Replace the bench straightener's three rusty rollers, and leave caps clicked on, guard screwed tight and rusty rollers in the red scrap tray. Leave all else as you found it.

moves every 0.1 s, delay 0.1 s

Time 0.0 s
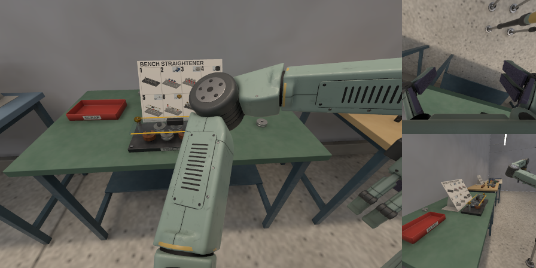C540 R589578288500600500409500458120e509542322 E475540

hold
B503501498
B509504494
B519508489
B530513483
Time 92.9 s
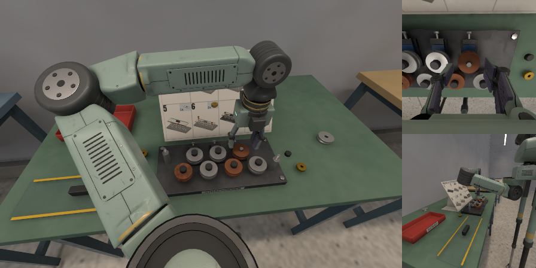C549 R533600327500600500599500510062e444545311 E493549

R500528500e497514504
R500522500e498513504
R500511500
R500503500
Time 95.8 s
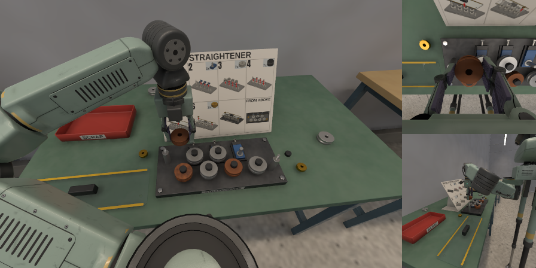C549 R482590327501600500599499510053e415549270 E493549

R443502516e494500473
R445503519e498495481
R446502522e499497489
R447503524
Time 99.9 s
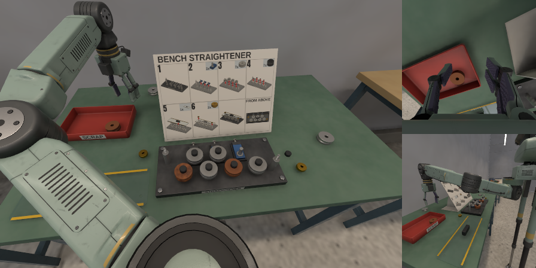C549 R431591382501600500593499464068e425552293 E493549

R517493516501511500500
R508498508
R503499504501502500500
hold
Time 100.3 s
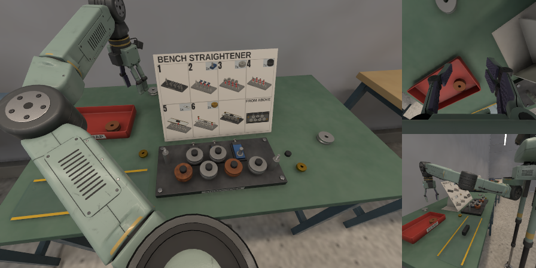C549 R437588388500600500588500452068e432550301 E493549

hold
B501501500
B508505499
B522512498
R499502501 B535520497
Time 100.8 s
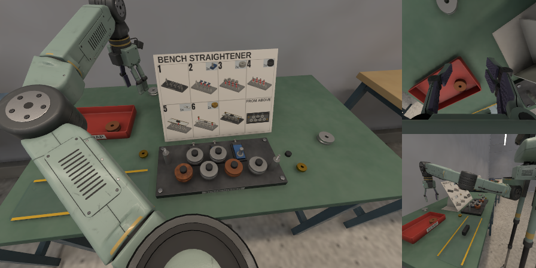C549 R437588389500600501588500452068e431550302 E493549

B543525496
B542524496
B533519497
B518510499
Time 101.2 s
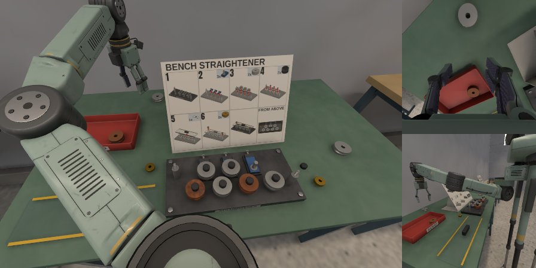C549 R437588388500600500588500452068e431550302 E493549

hold
hold
hold
hold
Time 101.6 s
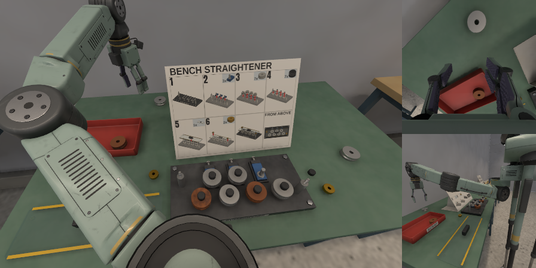C549 R437588389500600501588500452068e431550301 E493549

hold
hold
hold
hold
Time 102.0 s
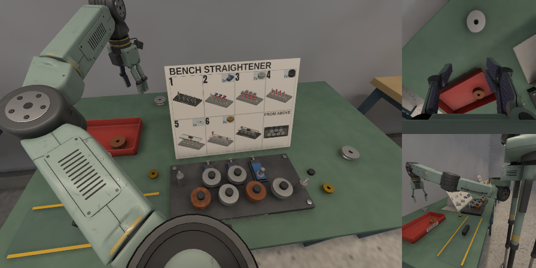C549 R437588388500600501588500452068e431550301 E493549

R505502506500504500500
R510504512500509500500
R518512521500514500500
R523519528500519500500
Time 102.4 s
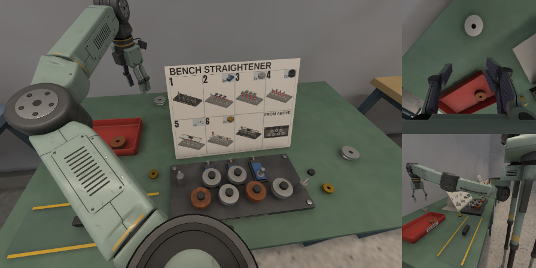C549 R439589392500600500583500445068e433551303 E493549

R526525532500522500500
R525529531500523500500
R523533527501523500500
R517534521501520501500
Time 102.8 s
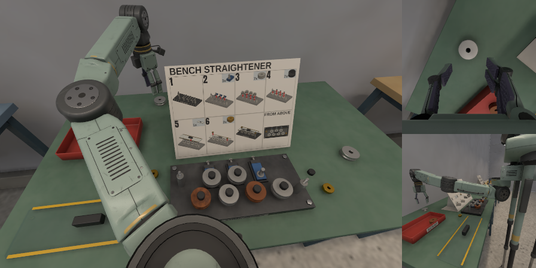C549 R451601405501600500559499420068e446558317 E493549

R509528512501516500500
R505521506501511500500
R500510501501505500500
R500504500
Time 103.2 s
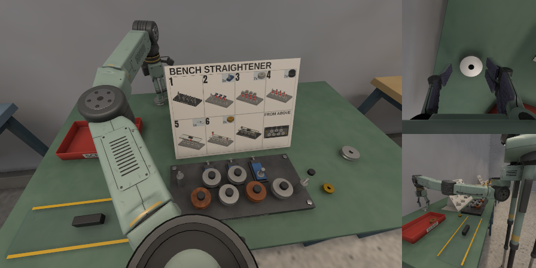C549 R454610408500600500546500411068e448562319 E493549

R500500500500500500500
hold
hold
R498502497
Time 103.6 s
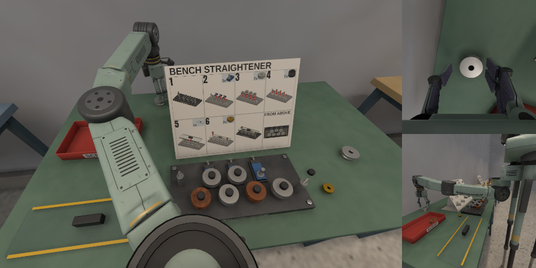C549 R453611408500600500545500411068e447562319 E493549

R496505493
R496513494
R498520497
R500518500499500500500
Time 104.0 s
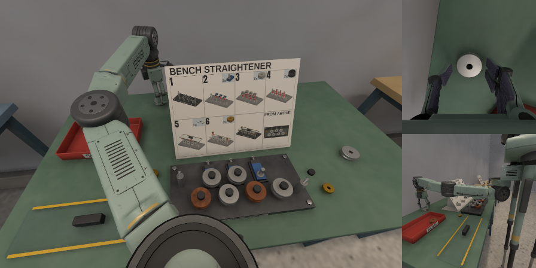C549 R452614407500600501545500411068e444563317 E493549

R500511500
hold
R500500500
hold
R500500500500500500474
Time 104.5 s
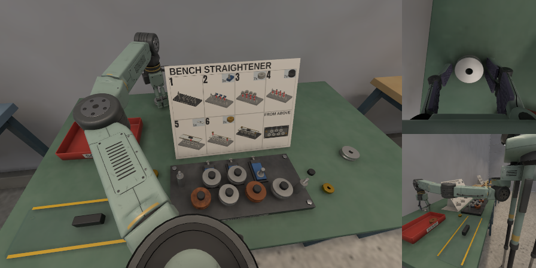C549 R452618407500600500545500411068e444566317 E493549

hold
R500500500
hold
hold
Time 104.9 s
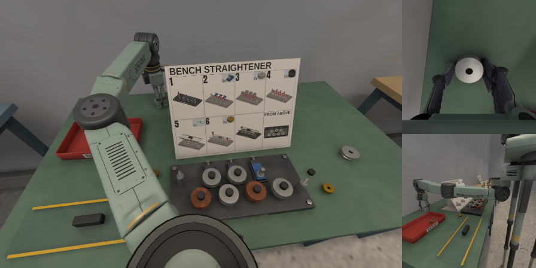C549 R452618406500600500545500411054e444566317 E493549

hold
hold
hold
hold
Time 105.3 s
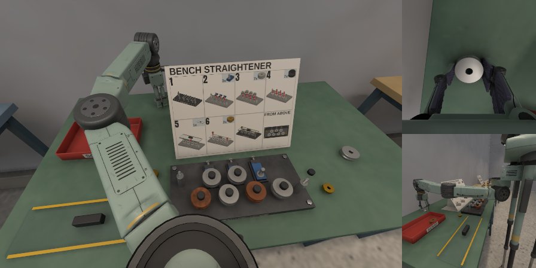C549 R452618407500600500545500411053e444566317 E493549

hold
R500490500
R499479497500498500500
R495468484501495500500
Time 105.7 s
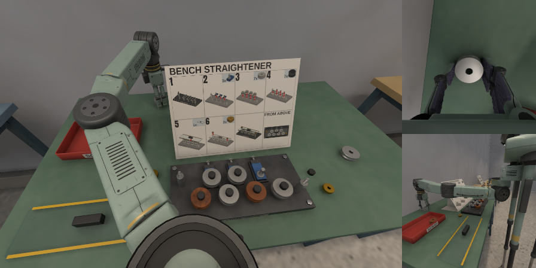C549 R452614406500600500546500411053e444564317 E493549

R490465469500493500500
R484470457500491500500
R484477450499490500500
R483484444499490500500
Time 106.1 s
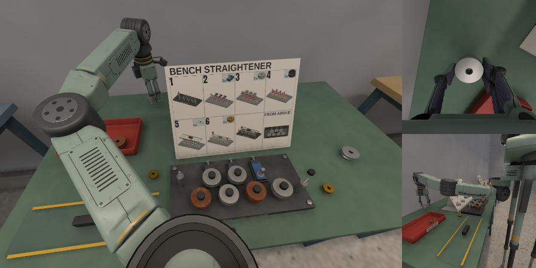C549 R448604394500600501555501416053e435559308 E493549

R485487443499490499500
R485491442499490499500
R487492441499490499500
R489493440499490500500e478491445
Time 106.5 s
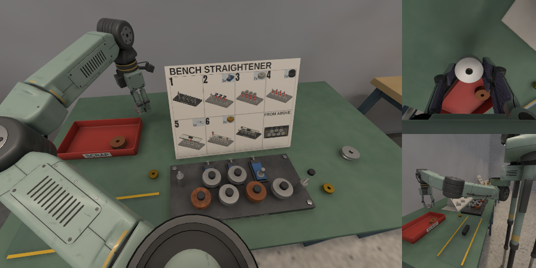C549 R442599370500600501566501425053e420556287 E493549

R492494441499490499500e484484443
R496495441499490499500e488486442
R499495441499490499500
R503494441499490500500
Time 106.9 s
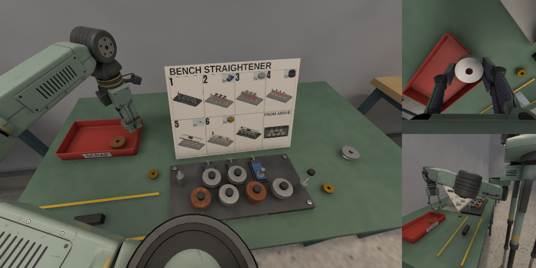C549 R439597343500600501577501436053e412551258 E493549

R507493442499490500500
R514493443499490499500
R520493445499490499500
R528493448499490499500
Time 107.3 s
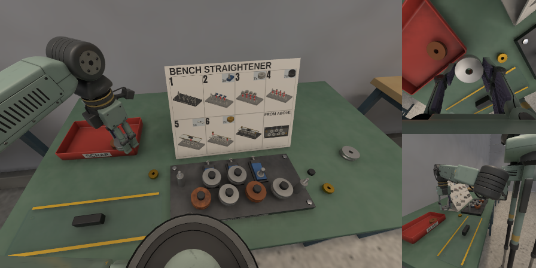C549 R443595323500600501584501446053e411549242 E493549

R535493454499490499500
R543493461499490499500
R549493468499490500500e505489492
R554493476499490499500
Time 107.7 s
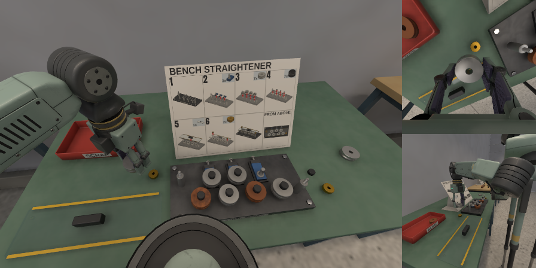C549 R458593305499600501591501458053e414546227 E493549

R556494483499490499500
R559494489499490499500e500484535
R560494493500490499500e496495555
R559494498500491498500e498499569
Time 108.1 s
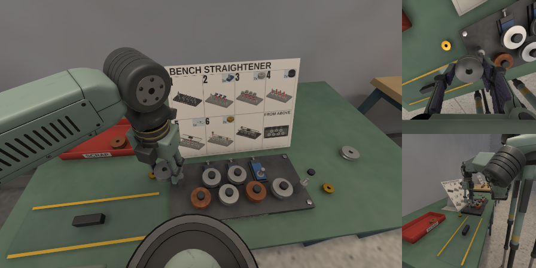C549 R480590299499600500596501472053e416538234 E493549

R560494502500490499500e507493578
R560495505500490499500e516493583
R561496507500490499500e526494586
R560498509500490499500e534496583
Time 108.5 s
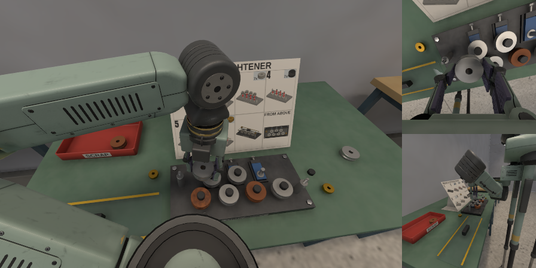C549 R507589299499600500599501487053e422535272 E493549

R560500511500490499500e542499579
R560503513500490499500e548506577
R558507514501490499500e550514571
R554515514501491499500e552524565
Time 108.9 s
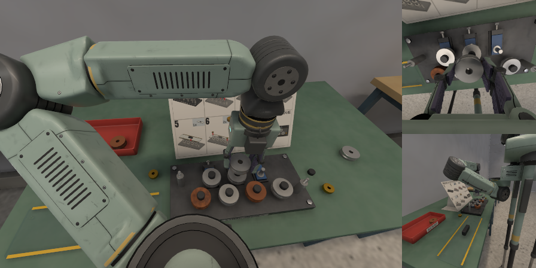C549 R528590303499600499600501499053e436534296 E493549

R548521513500491499500e547524551
R532522508500493499500e531516530
R517520504501495499500e515506513
R506512501
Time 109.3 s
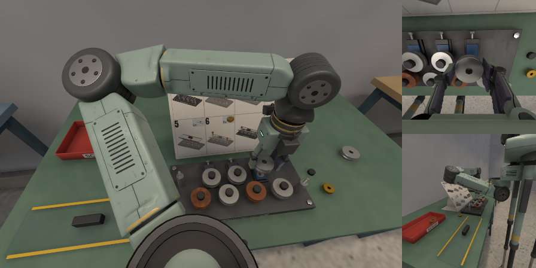C549 R544598308499600500599501510053e454542316 E493549

R502504501500499499500
hold
hold
hold
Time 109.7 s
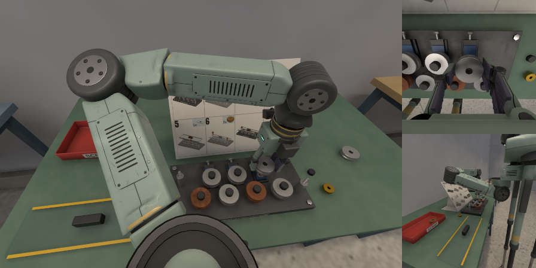C549 R545600308500600500599500512053e455543317 E493549

R501499499
R501500499
R501502499
R500504500
R500505500
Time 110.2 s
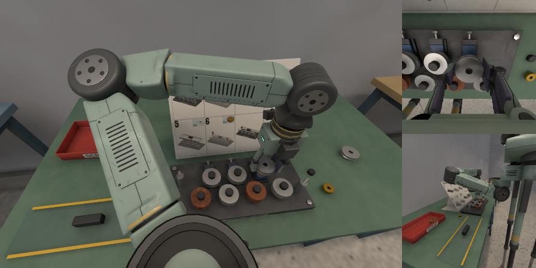C549 R545601308500600500599500512053e456543318 E493549

R500505500
R500505500
R500506500
R500505500
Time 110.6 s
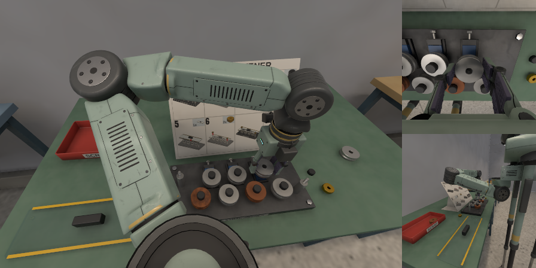C549 R545604308500600500599500512053e456544318 E493549

R500505500
R500505500
R500505500
R500505500
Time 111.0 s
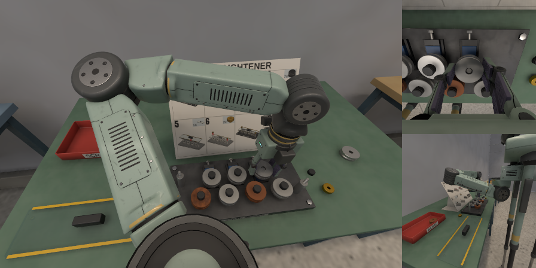C549 R545606308500600500599500512053e456544318 E493549

R500505500
R500505500
R500505500500500500510
R500503500500500500509
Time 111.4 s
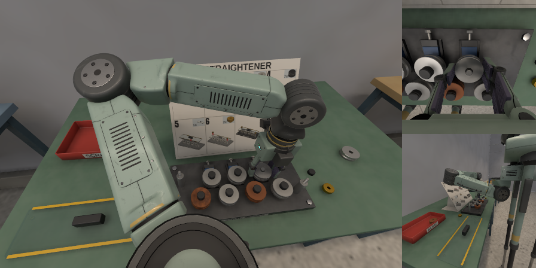C549 R545609308500600500599500512053e456545319 E493549

R500501500
hold
hold
hold
R500491500
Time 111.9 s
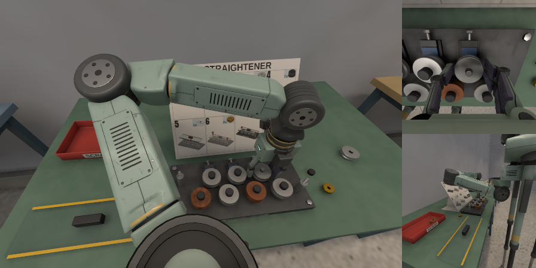C549 R545609308500600500599500512062e456545319 E493549

R499480500
R494472501
R487470501e485494489
R472472501e473502483
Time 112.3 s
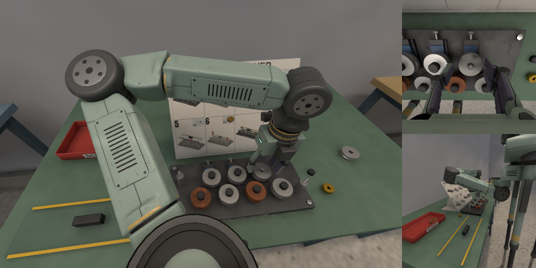C549 R544601308500600500599500512062e455543317 E493549

R458477501500500500500e460509475
R449482501e453514468
R446486501e454517464
R444488502e454511454
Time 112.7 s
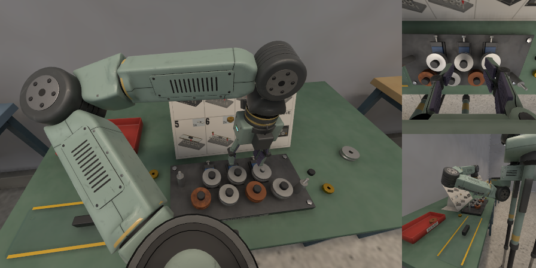C549 R527592308501600500599499512062e440546308 E493549

R445489502e458502446
R446491501e463495439
R451494500e471494440
R461499501e480494450
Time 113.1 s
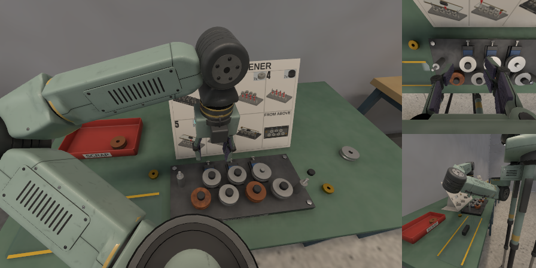C549 R503587309501600500599499512062e419548280 E493549

R475503501e489498469
R488503501
hold
R499500500
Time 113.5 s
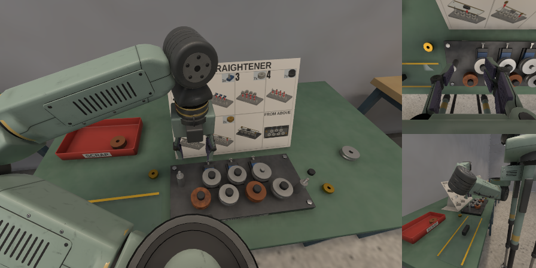C549 R496588309500600500599500512062e416548272 E493549

hold
B499499500
B491496500
B477490501
B462484501
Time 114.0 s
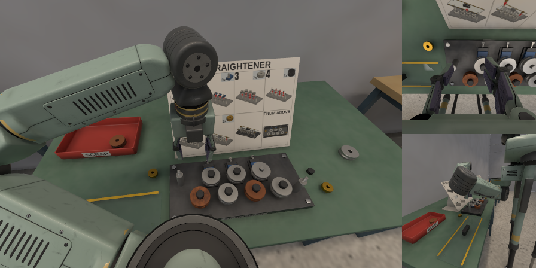C549 R496588309500600500599500512062e417547271 E493549

B454480502
B454480501
B462483501
B476489501
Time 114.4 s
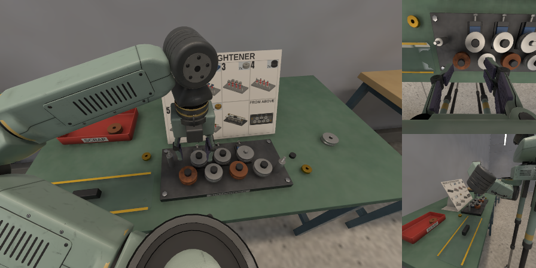C549 R496588309500600500599500512062e416548272 E493549

hold
hold
hold
hold
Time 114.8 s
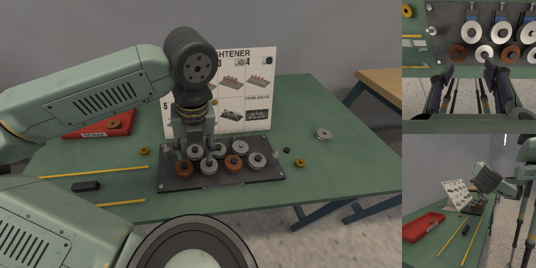C549 R496588309500600500599500512062e416547271 E493549

hold
hold
R493503501500500500472
R487506502
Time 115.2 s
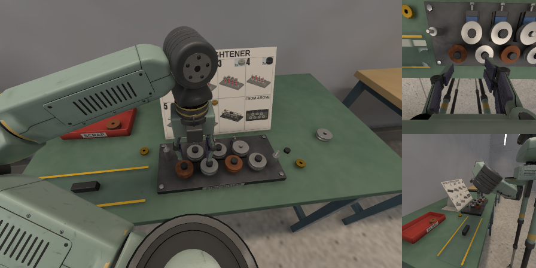C549 R495588310500600500599500512062e416548271 E493549

R481514502e492504477
R481519502e493501473
R485520502
R493517501
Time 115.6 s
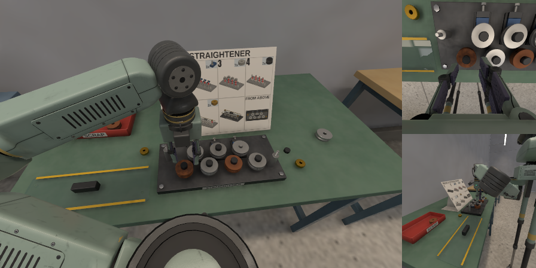C549 R488594310500600500599500512038e413549265 E493549

R498509501
hold
R500500500
hold
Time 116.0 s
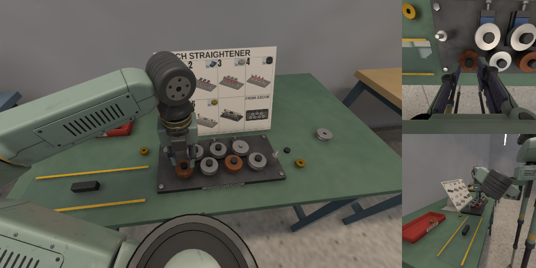C549 R487597311500600500599500512034e412552263 E493549

R500501500
R500504500
R500509501
R501512501
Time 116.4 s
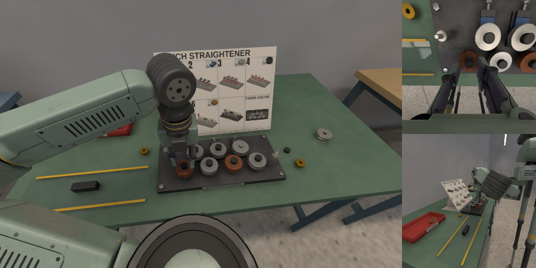C549 R487599311500600500599500512034e412552263 E493549

R501513500
R500510500
R500506500
R500503501
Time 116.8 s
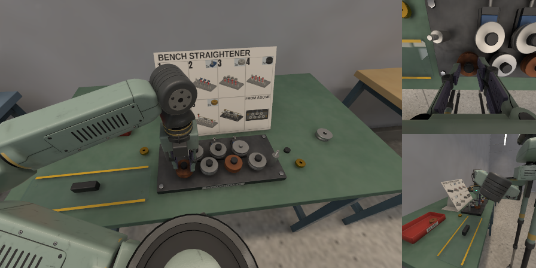C549 R488603311500600500599500512034e412554263 E493549

hold
R500500500
R500500500500500500478
hold
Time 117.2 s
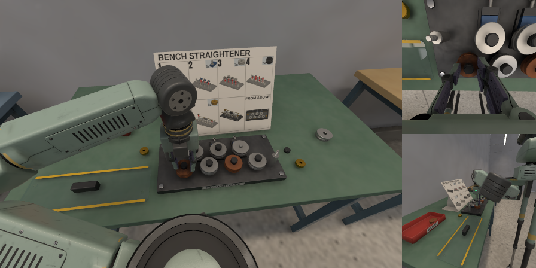C549 R488603311500600500599500512034e412554263 E493549

R500500500
hold
hold
hold
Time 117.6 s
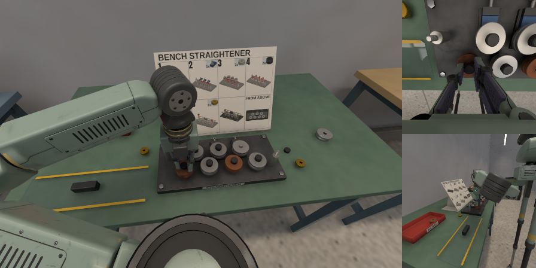C549 R488603311500600500599500512020e412554263 E493549

hold
R500499500500500500490
hold
hold
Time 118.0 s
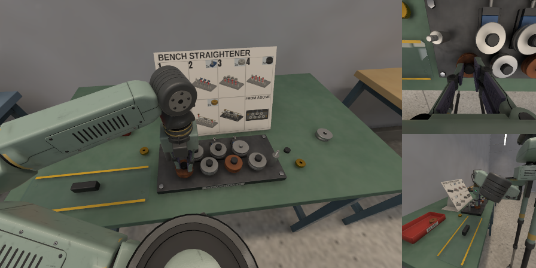C549 R488603311500600500599500512019e412554263 E493549

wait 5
R500498500
hold
hold
R500495500
R500491500
R501486500
